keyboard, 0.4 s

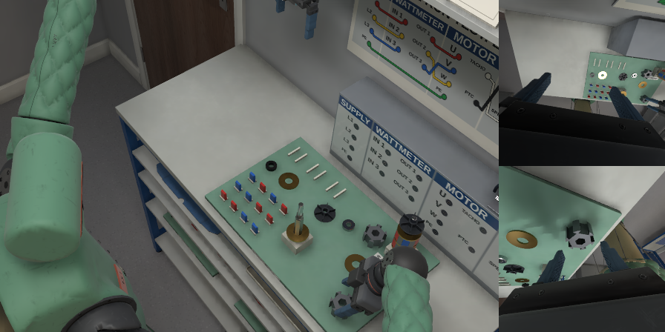R 208 1175 560, -43 89 14, -31 0 -95, 68. L 105 847 1122, 0 100 0, 53 0 -85, 110. Camera 1246, 0 78 62, 100 0 0

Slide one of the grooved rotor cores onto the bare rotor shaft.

R> d1 f28 L> a1
